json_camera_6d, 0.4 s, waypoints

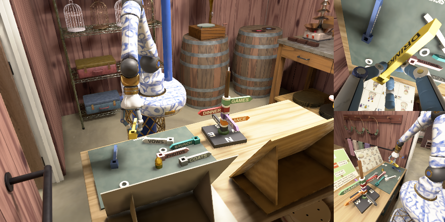R -137 74 1062, 4 97 23, 99 -7 10, 23, tips 0 -13 148, 12 11 147, -25 16 147. Base. Camera 731, -4 -88 -48
{"arm": {"position": [-0.137, 0.074, 1.062], "rotation": [-0.113, -0.226, 0.968, 0.993, -0.066, 0.100], "gripper": 0.023, "thumb": [0.000, -0.013, 0.148], "index": [0.012, 0.011, 0.147], "middle": [-0.025, 0.016, 0.147]}, "base": [0.000, 0.000, 0.000]}

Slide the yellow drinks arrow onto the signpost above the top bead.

{"arm": {"position": [-0.066, -0.032, 1.038], "rotation": [-0.540, -0.140, 0.830, 0.826, -0.281, 0.489], "gripper": 0.009, "thumb": [0.000, 0.002, 0.141], "index": [0.010, 0.001, 0.144], "middle": [-0.021, 0.009, 0.145]}, "base": [0.000, 0.000, 0.000]}
